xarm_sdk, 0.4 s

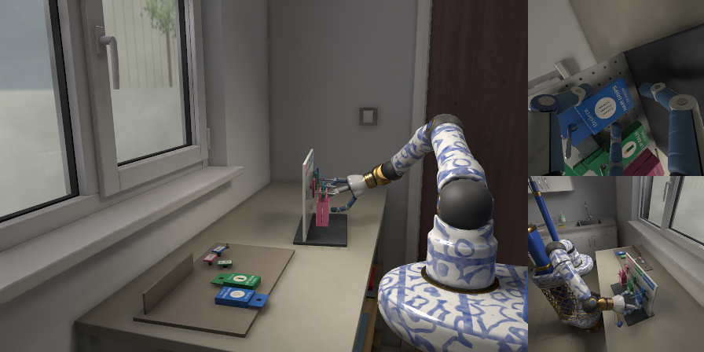R 454 -534 938, 89 9 -45, -35 75 -56, 78, tips 0 -47 147, 40 23 147, -41 24 147. Base. Camera 174 983 1351, 32 -92 -21, -95 -33 -2
arm.set_servo_cartesian([454.0, -534.1, 937.9, -128.5, 44.2, -113.4])
arm.set_gripper_position(465)
arm.move_thumb(0.0, -46.8, 146.6)
arm.move_index(39.9, 22.9, 146.6)
arm.move_middle(-41.2, 23.8, 146.9)
base.move(0.0, 0.0, 0.0)

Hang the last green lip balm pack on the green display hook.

arm.set_servo_cartesian([419.5, -534.3, 939.3, -128.9, 42.9, -111.7])
arm.set_gripper_position(360)
arm.move_thumb(0.0, -41.7, 146.1)
arm.move_index(33.9, 19.4, 145.6)
arm.move_middle(-34.7, 20.3, 145.9)
base.move(-0.1, -0.2, 0.0)
